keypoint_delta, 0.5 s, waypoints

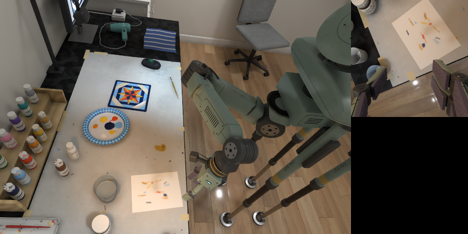R 153 711 273, -35 93 -6, 39 21 89, 68. Camera 907, 11 78 62, 99 -14 0

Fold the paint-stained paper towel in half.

R469562532494483495435475440
